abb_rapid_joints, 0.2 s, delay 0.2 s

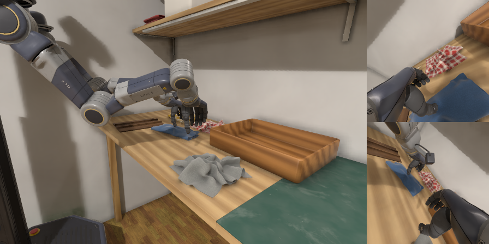R joints 2 42 38 75 20 -99 -73, 570 -287 862, 11 10 -99, 72 68 14, 50, tips 15 14 124, 21 79 125, 4 79 125, -12 79 121, -27 81 109. L joints -25 51 -31 44 -23 -74 74, 641 -50 816, 19 8 -98, -91 -36 -21, 59, tips 15 -10 124, 21 -83 126, 4 -84 125, -13 -85 122, -28 -86 109. Torso joints 555. Base. Camera 226 -893 1070, 44 86 -27, 89 -46 1
T_ROB_R: MoveAbsJ [2.2,41.8,37.9,75.1,20.1,-98.7,-73.1], vmax, fine, tool0;
T_ROB_R: g_MoveTo 50.0;
T_ROB_R: Set_thumb [15.0,14.2,124.3];
T_ROB_R: Set_index [21.1,79.3,125.3];
T_ROB_R: Set_middle [3.9,79.3,125.0];
T_ROB_R: Set_ring [-12.4,79.4,121.3];
T_ROB_R: Set_little [-27.2,81.5,108.9];
T_ROB_L: MoveAbsJ [-24.7,50.9,-30.5,44.5,-23.4,-73.8,73.9], vmax, fine, tool0;
T_ROB_L: g_MoveTo 58.7;
T_ROB_L: Set_thumb [15.0,-9.9,124.5];
T_ROB_L: Set_index [20.9,-83.4,125.6];
T_ROB_L: Set_middle [4.1,-83.9,125.3];
T_ROB_L: Set_ring [-12.7,-84.6,121.8];
T_ROB_L: Set_little [-27.6,-86.3,109.5];
Set_torso [554.6];
Set_base [0.0,0.0,0.0];

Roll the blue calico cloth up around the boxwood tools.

T_ROB_R: g_MoveTo 50.1;
T_ROB_R: Set_thumb [15.0,14.1,124.3];
T_ROB_R: Set_middle [4.0,79.3,125.0];
T_ROB_R: Set_ring [-12.3,79.6,121.4];
T_ROB_R: Set_little [-27.5,81.2,108.9];
T_ROB_L: MoveAbsJ [-24.7,50.0,-34.6,40.7,-32.0,-69.1,82.4], vmax, fine, tool0;
T_ROB_L: g_MoveTo 58.9;
T_ROB_L: Set_thumb [15.0,-9.6,124.4];
T_ROB_L: Set_index [20.8,-83.6,125.6];
T_ROB_L: Set_middle [4.1,-84.0,125.3];
T_ROB_L: Set_ring [-12.6,-84.8,121.8];
T_ROB_L: Set_little [-27.3,-85.8,109.5];
